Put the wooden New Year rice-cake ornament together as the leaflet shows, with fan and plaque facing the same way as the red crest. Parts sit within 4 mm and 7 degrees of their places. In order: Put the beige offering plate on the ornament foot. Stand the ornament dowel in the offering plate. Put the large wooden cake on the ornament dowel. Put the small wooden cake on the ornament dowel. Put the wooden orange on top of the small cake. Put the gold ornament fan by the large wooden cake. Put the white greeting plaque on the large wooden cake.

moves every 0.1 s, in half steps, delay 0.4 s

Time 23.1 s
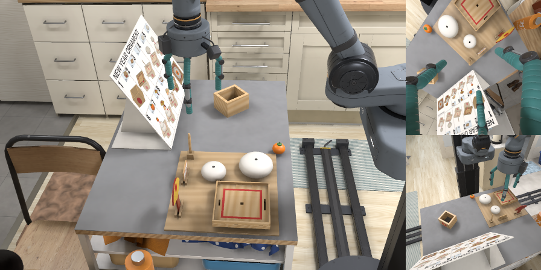C539 R488660487501600500489500401128e545572476

hold
R501508494
R505518483500502500489
R509530471500508500500
R510536465500518500477
R510540463500532500500
R510540463500542500478
R512540464500550500500
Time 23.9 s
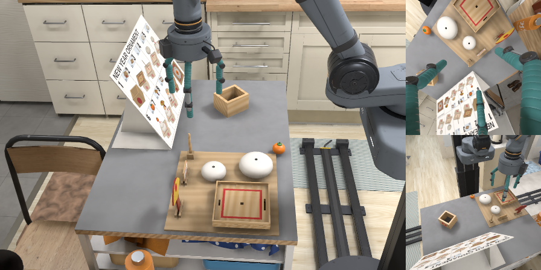C539 R489664484501600500486500401122e545572475

R512540464500554500484
R510540463500556502500
R510540463500556502479
R511540461500554500500
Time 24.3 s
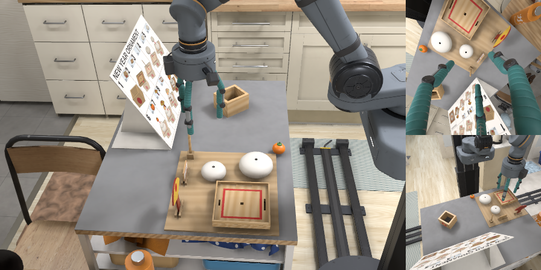C539 R491671477501600500463500407093e545572471

R511540461500554500482
R510540463500556500500
R510540465500556500479
R510540465500556500500
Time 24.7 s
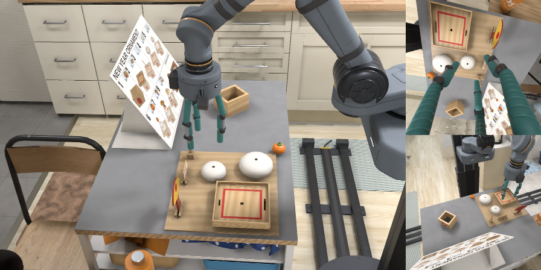C539 R494680469500600500428500431069e544573465

R510542463500554500483
R512542466502552502500
R510544465502548502488
R510546465500538500500
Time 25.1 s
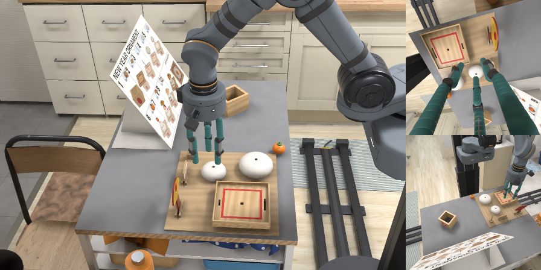C539 R497689461501600500406500466045e542576459

R510548467500524500500
R506546477500514500500
R504538487
R501522494
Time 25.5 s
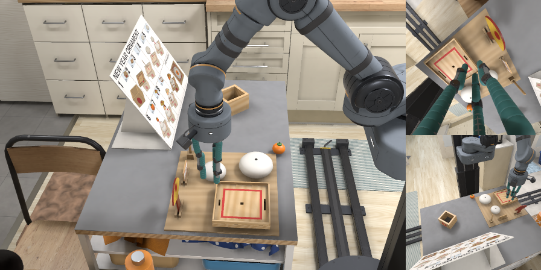C539 R499700452500600500400500505028e539581452

R500508498
hold
R500500500
hold
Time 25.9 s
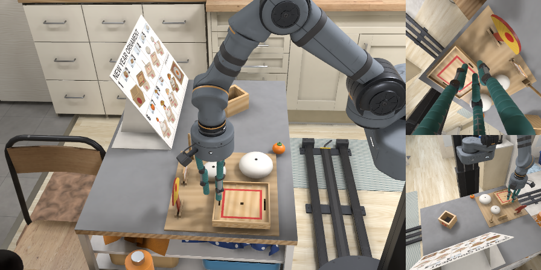C539 R501708449501600500401501511028e536585449

R502510500
R504524501500500500492
R506534501
R504534501
R500524500
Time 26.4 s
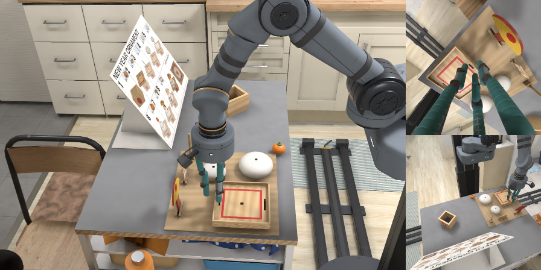C539 R501709449500600500401500511028e535586449

hold
hold
R500500500500500502480
R500502500
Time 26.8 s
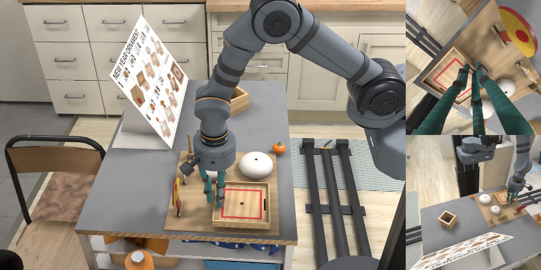C539 R501716449501600500401501511020e532590449

hold
hold
hold
hold
